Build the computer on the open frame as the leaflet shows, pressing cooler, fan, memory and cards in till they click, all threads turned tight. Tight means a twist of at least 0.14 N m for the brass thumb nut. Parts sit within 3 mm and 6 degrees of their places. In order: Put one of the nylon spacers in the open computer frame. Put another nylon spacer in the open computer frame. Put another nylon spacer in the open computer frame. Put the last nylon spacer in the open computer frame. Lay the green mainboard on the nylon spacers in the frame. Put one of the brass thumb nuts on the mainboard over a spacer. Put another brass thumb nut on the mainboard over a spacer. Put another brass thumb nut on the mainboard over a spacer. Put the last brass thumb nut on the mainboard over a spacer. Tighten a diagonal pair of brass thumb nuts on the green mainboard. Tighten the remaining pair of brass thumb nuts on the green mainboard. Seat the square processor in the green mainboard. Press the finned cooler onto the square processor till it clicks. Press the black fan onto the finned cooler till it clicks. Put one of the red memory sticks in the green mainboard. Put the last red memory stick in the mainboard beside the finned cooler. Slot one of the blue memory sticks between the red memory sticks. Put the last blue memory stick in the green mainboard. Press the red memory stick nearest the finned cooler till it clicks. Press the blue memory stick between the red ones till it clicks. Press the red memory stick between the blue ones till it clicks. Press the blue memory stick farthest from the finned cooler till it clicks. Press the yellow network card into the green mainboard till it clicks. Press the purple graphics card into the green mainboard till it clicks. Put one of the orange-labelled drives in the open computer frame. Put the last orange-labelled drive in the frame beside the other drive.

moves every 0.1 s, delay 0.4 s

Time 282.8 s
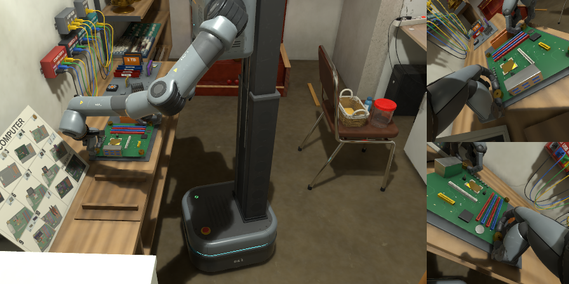C536 R428710568499600501400499502010t515528608i526566608m506544566r487540558e479655654 L383710520499600498516499401010t517471608i526434609m506456567r487459559e465629480

R499499500500495500500t502515493i499487493m500500497r500500497 L498499499500495501500t503487494m500500497r500500497
R499499500500516500500t501513494i499489494m500500497r500500497 L498500499500517500500t503489495i499511494m500500497r500500497
R500500500499534499500t501511495i499490495m500500497e529522480 L498500500499534500500t502491496i499510495m500500497
R500500501499545500500t501506497i499494497m500500497r500501497 L498500501499546500500t502493497i499508496m500500497r500499497
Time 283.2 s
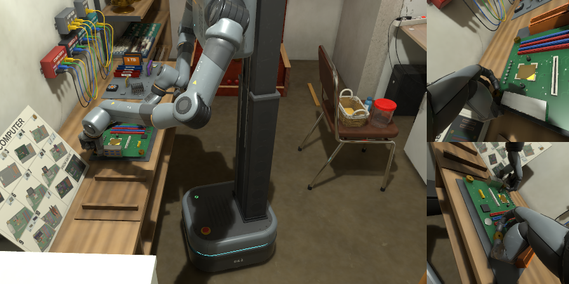C536 R428710568498600500421499439006t517531607i525563608m506543571r487541563e464644670 L384710519500600499574499433005t516468607i525437608m506457571r487459563e483638477

R500500501500551500500t502504498i500496498m500500497 L497500501500552500500t502495498i500506497m500500497
R500500501501551499500t501503499i500497499r500500499e536524449 L498499502501552500500t501496499i500504499r500500499
R500500501501543500500t500502500i500499500m500500501r500499501 L499498502501545500500t500498500i500501500m500500501r500501501
R501500501500530500500t499500500i500501500m500500502 L499498503501532500500t499500500i500499500m500500502r500501502
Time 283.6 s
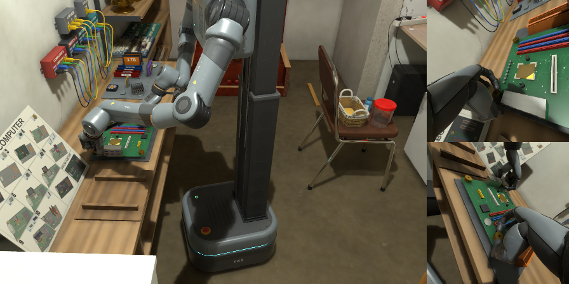C536 R428710568499600500412499453005t516531608i525563609m506543567r487540559e468647667 L384710519499600498563499422004t516468607i525437608m506457568r487459559e479635476

R500500501500509500500i500502500 L499498502501510500500t499501500i500499500
R499500501500487500500t500499499i500503500 L499499502500489499500t499502500i500498500
R499500500500466500500t500498500i500503500e477489537 L500500500500468499500t499502500i500497500
R499500500500452500500t501501499i500499500m500500508r500500508 L500501499500453500500t501500500i500501500m500500508r500500508
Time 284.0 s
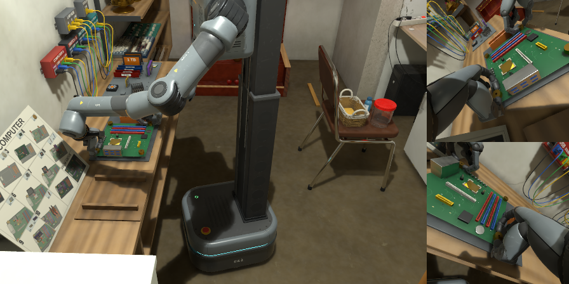C536 R429710568499600500403499523007t517530608i525563609m506543565r487541558e483657648 L384710520498600499497499400005t517469607i525437609m506457565r487459558e461629484

R499500499500448500500t501506498i499495498m500500507r500500507 L502501498500449500500t502494498i500505498m500500507r500500507e546515474
R500499499500449499500t502513495i499488495m500501503r500500503 L502500499500451500500t502488495i499511495m500499503r500500503e547523489
R500498498500456499500t503520491i499484491m500500497r500500497 L501500500501458501500t503482492i499516492m500500497r500500497
R500498498499466500500t502516493i499487493r500500497e466475521 L500499500501467502500i499516492r500500497
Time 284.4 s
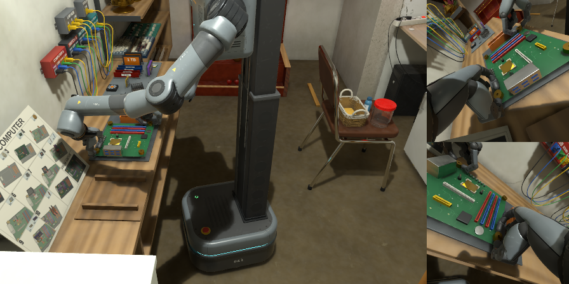C536 R428710568499600500401499511010t516528608i526566609m506543567r487540559e481656652 L383710520499600499509499400009t516471608i526434609m506457567r487459559e464630483

R500498499499485500500t503514494i499488494m500500497r500500497 L500499500500486501500i499514492m500500497r500500497
R500498499499506499500t504513494i499489494m500500497r500500497 L499500500500508500500t504486494i499513493m500500497r500500497
R501499499500527499500t503510495i499491495m500500497 L499500500499528500500t504489495i499510494m500500497
R501499500500542500500t503507497i499494497m500500497r500501497 L499500500499542500500t503492497i499507496m500500497r500500497e465479500
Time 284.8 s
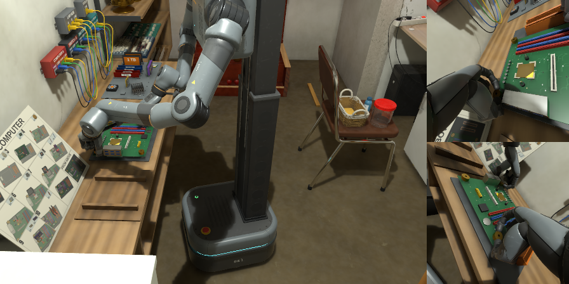C536 R428710568499600501417500444005t516531607i525562608m506544571r487540564e465646669 L384710519500600499571499429005t516468607i525437608m506456572r487460564e482638477

R501499500500550500500t503505498i500496498m500500497 L499500501500550500500t503495498i500505498m500500497
R501499500500552500500t503503499i500498499r500501498e538526452 L499500502501553500500t502497499i500503499r500499498
R501499500500547500500t502502499i500499499m500501498r500501499 L499499502501548499500t502498499m500499498
R501499499500537500500t502501499m500501500r500501500 L500498503501539499500t501498499i500502499r500499499
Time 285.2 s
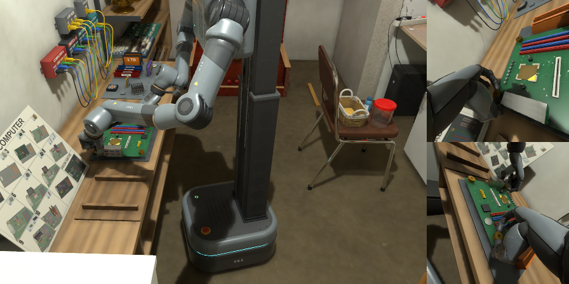C536 R428710568499600500415499447005t516532607i525562608m506543567r487540560e466646668 L384710519499600498567499426004t516468607i525437609m506457568r487460560e481637476

R501499499500523500500i500500499m500501502r500500501 L500498502500525500500m500499500r500499500
R501500499501509501500m500500503r500500502 L500499502500510500500m500500501
Rt501503499i500499500 Lt500496499i500504498
R500499500500500500500t501505498i500497499m500499500 Lt500495498
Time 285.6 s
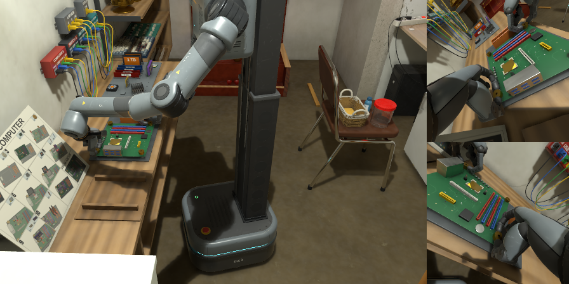C536 R428710569500600500401500517006t517530608i525562608m506544564r487542557e483657650 L384710520498600499502499400006t518469607i525436609m506456565r487459558e463630484

Rt501504499m500500498r500500499 Lt500494498i500505498m500500499r500499499
R500500500i500497499 L500499501
R500500500500499500500t501501500i500499500m500501500 Lt500498499i500502499
R500500500500497500500t500499500i500501500m500500502r500500501 L500500501500498500500t500501500i500499500m500500501r500501501
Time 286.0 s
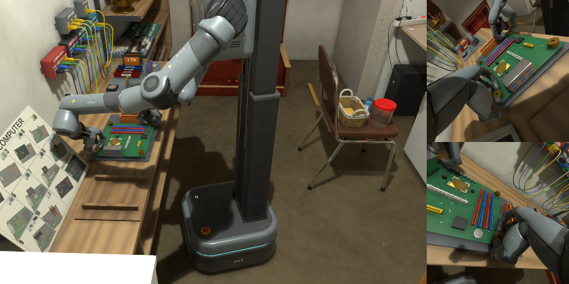C536 R429710569499600501407499537007t517530607i525563608m506544567r487542559e486658643 L384709520498600499481499402007t518470608i525437609m506456565r487458558e457628489

R499500501500493500500i500502500 L499500501500493500500i500498500
R499500500500488500500t500498500i500502500 L499500500500488500500t500502500i500498500
R499500500500474500500t500498500i500503500e483492529 L500501499500474500500t500502500i500497500
R499500500500458500500t500501500i500500501m500500506r500499505 L501501498500458500500t500501500i500501500m500501505r500501505
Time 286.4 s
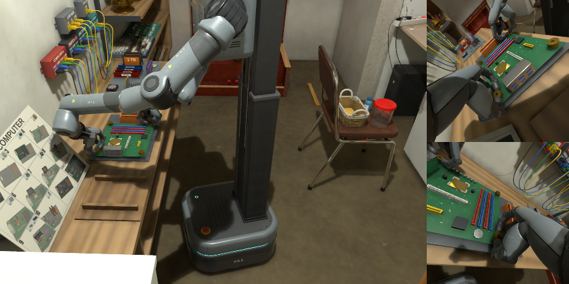C536 R429710568499600501407499537007t517530607i525563608m506544565r487542558e486658643 L384709520498600499481499402007t517470608i525437609m506456564r486457557e457628489

R499500500500450500500t501503499i500498500m500500508r500498507e464477550 L502501497500450500500t500496499i500503499m500501510r500502508
R499499500500449500500t501511496i499490496m500500504r500499504 L502500498500449500500t501489496i499510496m500500506r500501505e546519484
R499499499499454499500t503519491i499484491m500500498r500500499 L501500499501454500500t500499500i500501500m500499505r500500504
R499499498500462499500t503520491i499484491r500500497 L500500499501461501500t501493497i499507497m500499500r500499500e535524506
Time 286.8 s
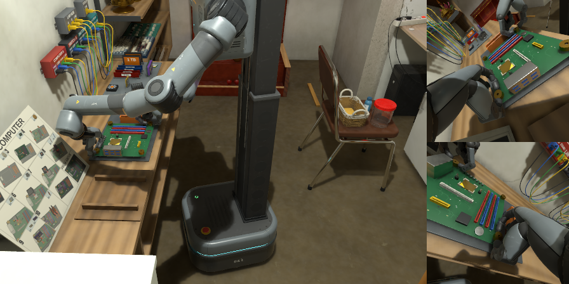C536 R428710568499600501401499516010t517528608i526565608m506544567r487542559e483657650 L383710520499600499502499400011t517472608i526435609m506456565r487458558e462630484

R500499499500479500500t502514494i499488494m500500497r500500497 L500499499500479501500t503487495i499512494m500500497r500500498
R500499499499500500500m500500497r500500497 L500500499500500501500t503484493i499514492
R500500499499521499500t501511495i499490495m500500497e519514488 L499500499499520501500t503487495i499513494m500500497r500500497
R500500499500537499500t502507497i500494497m500500497r500500497 L499500499499537500500t502491497i499509496m500500497r500500497
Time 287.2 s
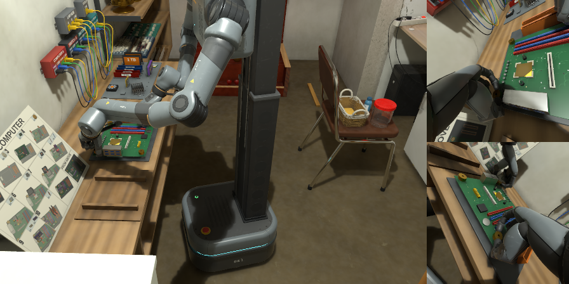C536 R428710568498600500415499447006t517531607i525563608m506544572r487540564e467646668 L384710519500600499567499426006t517470607i525437608m506456573r487460565e481637477

R501500500500548500500t502506497i500495497m500500497 L499500500499547499500t503493498i500507497m500500497
R501500500500553500500t503505498i500496498m500500497r500501498e541528453 L499500500500553500500t503494498i500506497m500500497r500500497
R501500500500551500500t501503499i500497499m500500499 L499500501501551500500t501496499i500504499m500500499r500500499
R501500500501543500500t500501500i500499500m500500501r500500501 L499499501501542499500t499499500i500501500m500500501r500500501
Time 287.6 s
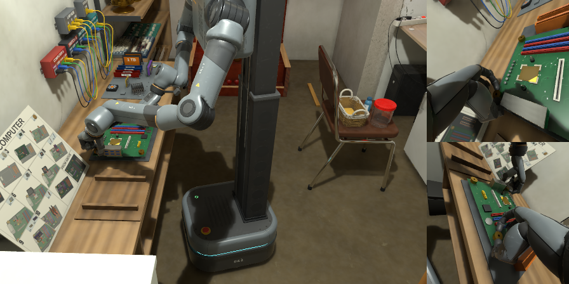C536 R428710568499600500418499442005t516532607i525563608m506544568r487540560e465645669 L384710519499600498572500430005t516469607i525438608m506456570r487460563e483638477

R501500500501527500500t499500500i500501500m500500502 L500499501501527499500t499500500i500499500m500500502
R500500500501505500500t500499500i500502500 L500499501500506500500t499501500
R499500500500484500500t500498500i500502500e488496519 L500500500500484500500t499502499i500498499
R498500500500464500500t501497500i500503500 L500501499500463500500t499503499i500498499
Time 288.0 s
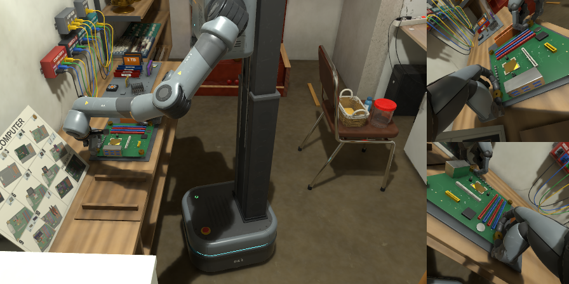C536 R429710568499600499401499510006t517531607i525563608m506544565r487541558e482656652 L384710520498600499508499400006t517469608i525437609m506456567r487459559e464630482

R498500501500453500500t502501500i500499500m500500508r500500508 L500501499500452500500t501500500i500501500m500500506r500500506
R499499500500450500500t502506498i500495498m500500507r500500506e463474548 L501501499500451500500t502493498i500506498m500500505r500500505
R499499500500452500500t502514495i499488495m500500503r500500503 L501500500500454500500t503484495i499514494m500500501r500500501e539515488
R499499497499459500500t503521490i499484491m500500497r500500497 L501500499501459501500t501499500i500502500m500500502r500500501
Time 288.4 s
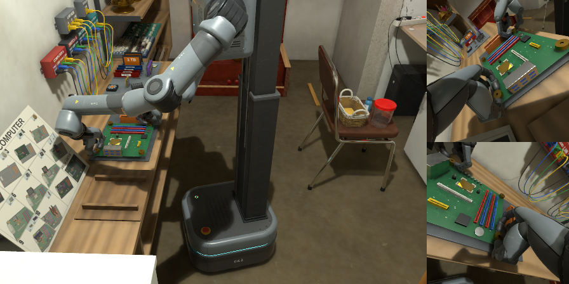C536 R429710568499600500402499522008t516529608i526565608m506544567r487541559e484657648 L384710520498600499497499400009t516471608i526436609m506456569r487459561e461629485

R500499498500469500500t503518492i499485492 L501500499501468501500t502491497i499509496m500500499r500500499
R500499498500489500500t503517492m500500497r500500497 L501500499500489501500t503483492i499516491m500500497r500500497
R500499499500510499500t503516493i499486493m500500497r500500497 L500501500499511500500t503484493i499515491m500500497r500500497
R501500499499529499500t503514494i499488494m500500497e526519483 L500501500499529500500t503486494i499514492m500500497r500500497
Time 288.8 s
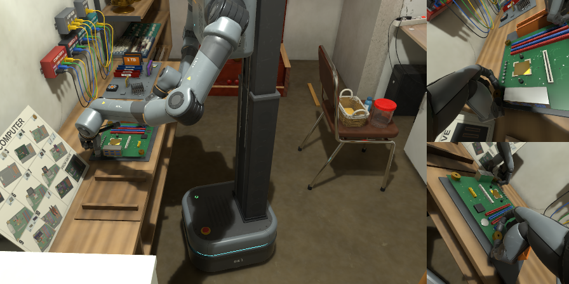C536 R428710568498600501411499454006t517531607i525563608m506544573r487541565e469648667 L384710519500600498561498421006t517470607i525437608m506456573r487460565e478635476

R501500500499542500500t503511495i499491495m500500497r500501497 L500501500500541499500t503490496i499511495m500500497r500500497
R501500500500549500500t504508496i500493496m500500497 L499501500500548499500t502492497i499510496m500500497
R501500500500553500500t503506497i500495497e539527449 L499500501500553500500t502494498i499508497r500500498
R501500500500549500500t501503499i500498499m500500499 L500500502500548500500t501497499i500504499m500500501r500499500
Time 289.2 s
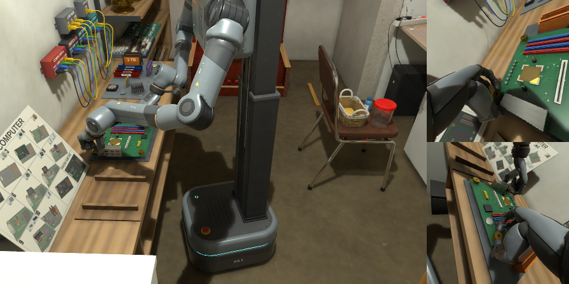C536 R428710568499600500422499437005t516531608i525563608m506544569r487541561e464644670 L384710519499600498575500434006t516469607i525437609m506456571r487460563e483637476

R501500500501539500500t499500500i500500501m500500502r500499501 L500500502500538499500t499500500i500500499r500500502
R501500500501519500500t499499500i500501500 L501499501500518499500t499501500i500499500r500500502
R500500500500497500500t500498500i500502500 L501499501500496500500t499501500i500498500
R499500500500475500500t500498500i500503500e483493528 L501501499500475500500t500502500i500497500
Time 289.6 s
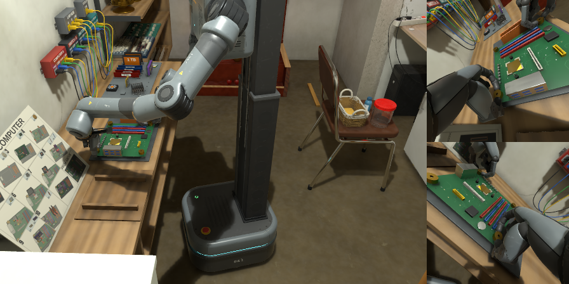C536 R428710569499600500400499499006t516531608i525563608m506544565r487541558e480655655 L383710520498600498518499402006t517469607i525437609m506456568r487460560e466629480

R499500500501458500500t502499500i500499500m500500506r500500505 L500501498500458500500t501501500i500501500m500500506r500500505
R499500500500451500500t503503499m500500508r500500508e465478549 L501501498500450500500t502497499i500503499
R499499500500451500500t503509497i499492497m500500504r500500505 L501500499500450500500t502490497i499509496m500500502r500500502e546520485
R499499499499456500500t503515494i499488494m500500498r500501499 L501500500501456501500t503485494i499514493m500500497r500500497
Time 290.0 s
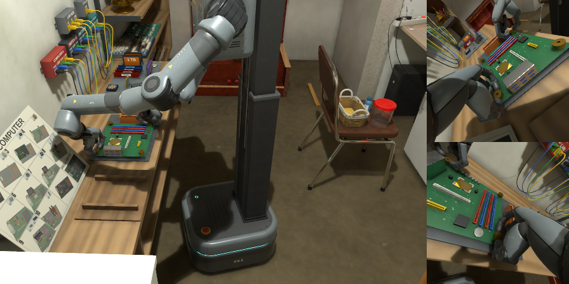C536 R429710568499600500404500528008t515529608i526564608m506544567r487540559e486658646 L383709520498600499490499400008t516471608i526436609m506456569r487459561e459628486

R500498497500462500500t502515494i499487494r500500497 L501500499501462501500t502485494i499514493r500500497
R500499498500477500500i499488494m500500497r500500497 L500499499501476501500t503487495i499512494m500500497r500500497
R500499499500498499500t503513494i499489494m500500497r500500497 L500500500500497501500t502488495i499511494m500500497r500500497
R500499500500519499500t503511495i499492495m500500497e515512490 L500501500499519500500t502491496i499509495m500500497
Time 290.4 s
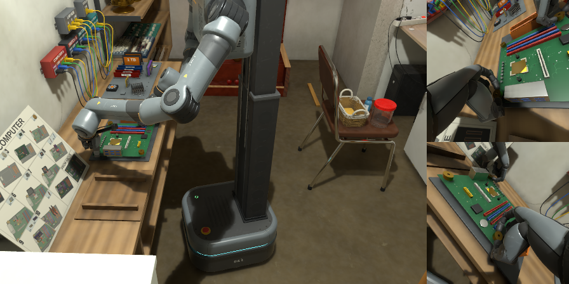C536 R428710569499600501407499463007t517530607i525563608m506544573r487540565e472649664 L384710519500600498553498415006t517469607i525437609m506456574r487459566e475633476

R500499500500536500500t503507497i499495497m500500497r500500497 L499501500499536499500t501494497i499507496m500500497r500500497e469480496
R501499500500547500500t504504498i500496498m500500497r500501497 L499501501500546499500t501497499i499504498m500500497
R501499501500553500500t504503499i500498499m500500497 L499500502500552500500t501498499i500503498m500500497r500499498
R501499500500551500500t502502499i500499499m500500499r500500499e536522449 L499499502501551500500t501498499i500502499m500500499
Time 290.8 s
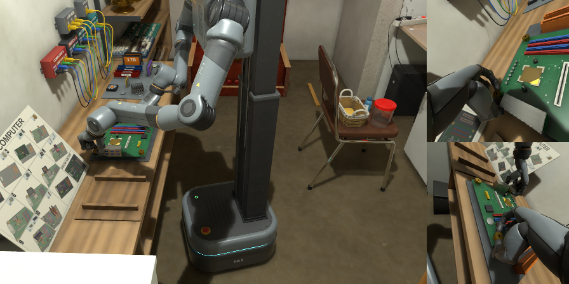C536 R428710568499600500425499434005t515531607i525562608m506544569r487541561e463643671 L384710519499600499579500438005t517468607i525437609m506456569r487459561e484639476

R501499500500543501500t499501500i500499500m500500501r500499501 L500498502501543500500t500499500i500501500m500500501r500500501
R501500500501530501500t498500500i500500499m500500502r500499502 L500498502500529499500t499500500i500499500m500500502
R500500501501508500500t499499500i500501500 L500499501500507499500t499501500i500499500
R500500501501486500500t500498500i500502500 L501500500500486500500t499502500i500498500
